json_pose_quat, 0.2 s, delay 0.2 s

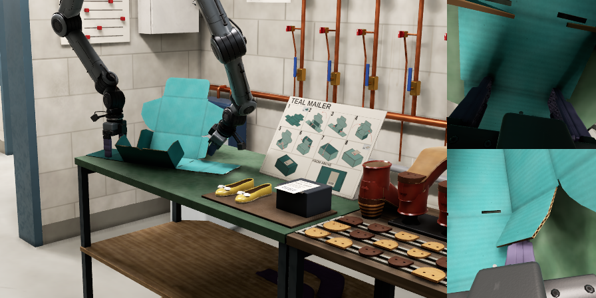R 323 -88 846, 8 67 -74, 90 27 34, 0. L 137 262 815, 0 0 -100, -96 -29 0, 82. Base. Camera -1323 -1802 1405, 69 69 -23, 71 -71 1
{"right": {"position": [0.323, -0.088, 0.846], "rotation": [0.159, -0.512, -0.780, -0.323], "gripper": 0.000}, "left": {"position": [0.137, 0.262, 0.815], "rotation": [0.001, -0.804, 0.594, 0.001], "gripper": 0.082}, "base": [0.000, 0.000, 0.000]}

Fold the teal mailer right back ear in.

{"right": {"position": [0.292, -0.040, 0.872], "rotation": [0.160, -0.512, -0.780, -0.324]}, "left": {"position": [0.132, 0.260, 0.805], "rotation": [0.001, -0.807, 0.590, 0.001], "gripper": 0.083}}
